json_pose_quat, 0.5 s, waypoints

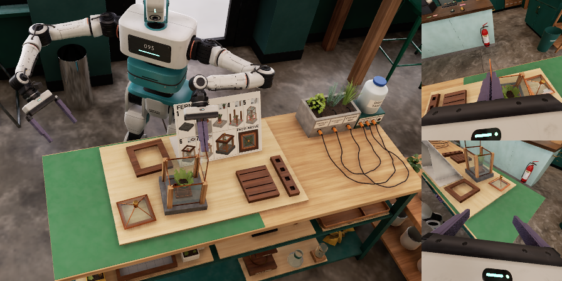R 564 -223 200, 20 76 -62, 97 -26 0, 128. L 533 395 323, 67 39 -63, 50 -86 0, 2. Base. Camera 1596 608 1600, -65 -12 -75, -30 95 11
{"right": {"position": [0.564, -0.223, 0.200], "rotation": [0.267, -0.714, -0.548, -0.345], "gripper": 0.128}, "left": {"position": [0.533, 0.395, 0.323], "rotation": [0.112, -0.871, -0.236, -0.416], "gripper": 0.002}, "base": [0.000, 0.000, 0.000]}

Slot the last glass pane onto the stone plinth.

{"left": {"position": [0.533, 0.395, 0.314], "gripper": 0.000}}
